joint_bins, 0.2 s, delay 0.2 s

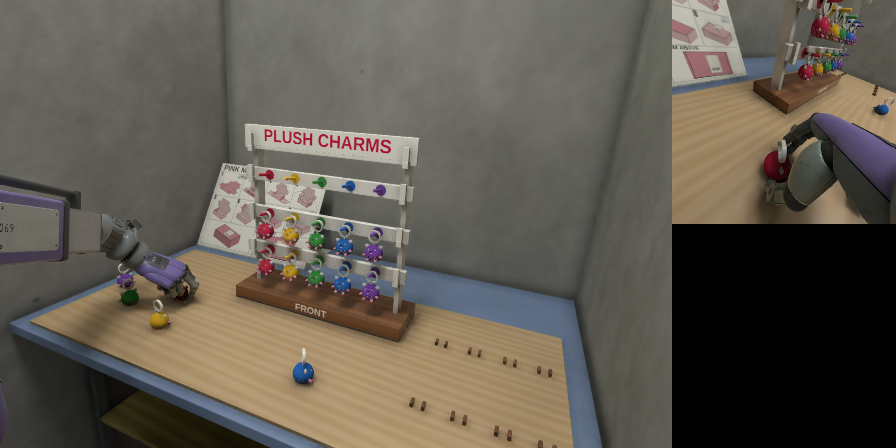R joints -36 70 119 -47 -63 127, 641 276 34, 37 18 -91, 45 -89 0, 47, tips 15 16 122, 24 79 123, 7 79 123, -9 30 75, -18 31 66. Torso joints 695. Base. Camera 16 -500 515, 84 46 -30, 49 -87 4

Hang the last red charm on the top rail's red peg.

130 127 121 129 141 115 138 128 128 128 128 128 128 128 128 128 128 128 128 128 129 131 128 128 128 128
